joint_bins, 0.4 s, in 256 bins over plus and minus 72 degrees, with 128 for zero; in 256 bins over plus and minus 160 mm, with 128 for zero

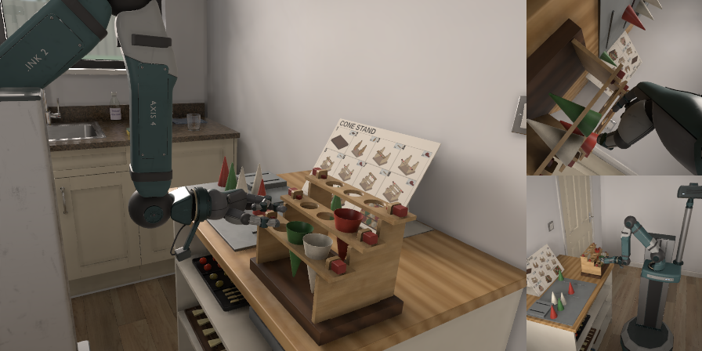R joints 96 38 144 -89 -86, -20 -485 175, -67 -73 -10, 73 -68 1, 33, tips 15 14 125, 15 80 125, 7 43 74. Torso joints 722. Base. Camera -593 -130 473, 83 -47 -31, -48 -88 4

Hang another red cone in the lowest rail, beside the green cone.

125 118 130 146 136 92 128 128 128 128 128 128 128 128 128 128 128 128 128
